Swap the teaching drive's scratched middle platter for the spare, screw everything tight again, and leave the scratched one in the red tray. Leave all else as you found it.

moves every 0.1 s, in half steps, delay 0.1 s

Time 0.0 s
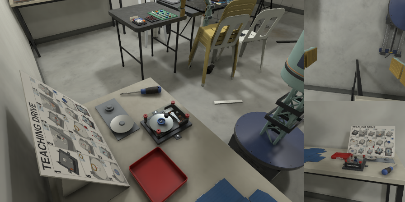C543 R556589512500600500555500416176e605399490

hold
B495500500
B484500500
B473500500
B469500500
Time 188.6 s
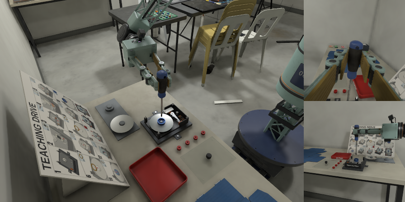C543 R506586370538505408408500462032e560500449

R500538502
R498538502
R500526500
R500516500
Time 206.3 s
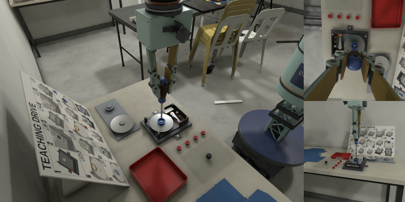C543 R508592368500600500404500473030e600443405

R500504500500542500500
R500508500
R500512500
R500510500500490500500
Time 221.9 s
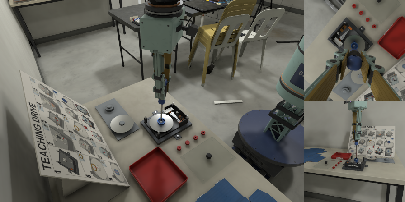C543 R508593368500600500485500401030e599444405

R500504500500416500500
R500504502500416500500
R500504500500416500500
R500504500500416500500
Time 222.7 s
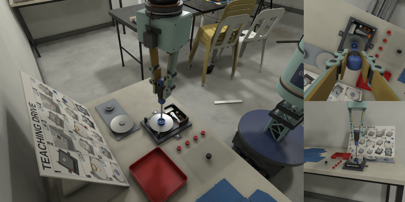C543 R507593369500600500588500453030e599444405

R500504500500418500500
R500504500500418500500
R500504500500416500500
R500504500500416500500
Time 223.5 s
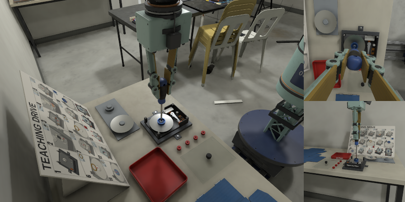C543 R507593368500600500575500567030e599444405

R500504498500416500500
R500504500500418500500
R500504500498418500500
R500504500500416500500
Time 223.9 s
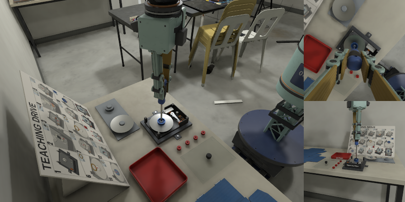C543 R507593368500600500523500597030e599444405

R500504498500416500500
R500504498500432500500
R500504500500464500500
hold
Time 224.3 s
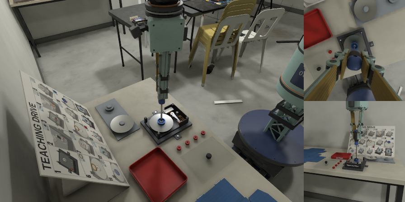C543 R507593368500600500485500599030e599444405

hold
R500492500500498500500
R500484500500504500500
R500484500500534500500
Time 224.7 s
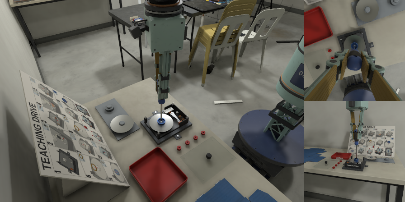C543 R507591368500600500489500599030e600443405

R500494500500566500500
R500500500500580500500
R500500500500580500500
R500498500500580500500
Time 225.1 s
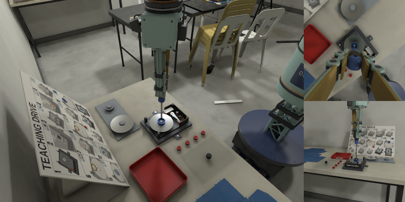C543 R507591368500600500545500589030e600443405

R500500502500582500500
R500500502500582500500
R500500500498582500500
R500500500500582500500
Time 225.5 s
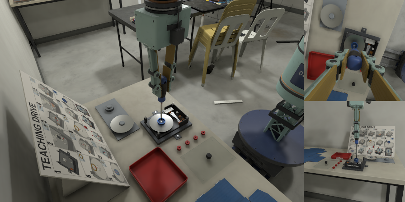C543 R507591368500600500584500554030e600443405

R500500500500582500500
R500500500500582500500
R502500502500582500500
R502500500500582500500
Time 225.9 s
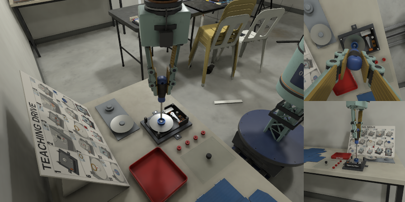C543 R507591369500600500600500496030e600443405

R500500500500582500500
R500500500500582500500
R500500500500582500500
R502500500500582500500
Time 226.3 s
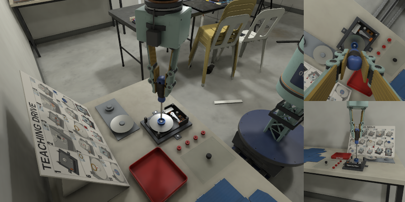C543 R507591369500600500579500439030e600443405

R502498500500580500500
R500498500500580500500
R500500500498582500500
R500502500498582500500
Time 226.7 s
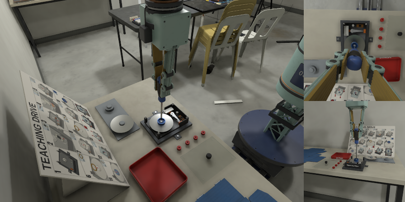C543 R508591369500600500523500403030e600443405

R500500500500582500500
R500498498500582500500
R500500498500582500500
R502500500500582500500
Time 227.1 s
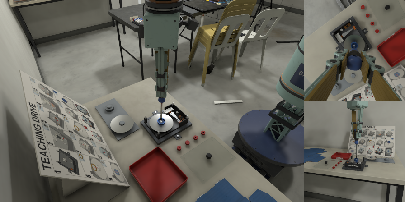C543 R508591368500600500470500405030e600443405

R500500500500582500500
R500500500500582500500
R500500500500582500500
R500500498500582500500
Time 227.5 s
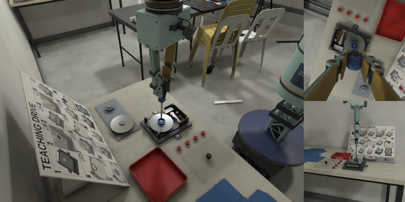C543 R508591368500600500416500445030e600443405

R500500498498582500500
R500502500498572500500
R500504502500542500500
R500508500
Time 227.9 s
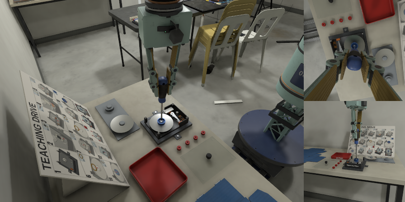C543 R508592368500600500401500483030e600443405

R500510498
R500510500500490500500
R500506500500460500500
R500504500500432500500
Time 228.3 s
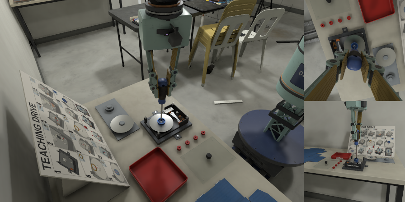C543 R508593368500600500404500472030e599444405

R500504500500418500500
R500504500500416500500
R500504500500416500500
R500504500500416500500
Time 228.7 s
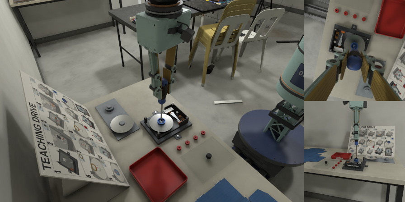C543 R508593368500600500437500422030e599444405

R500504500500416500500
R500504500500416500500
R500504500500416500500
R500504502500418500500
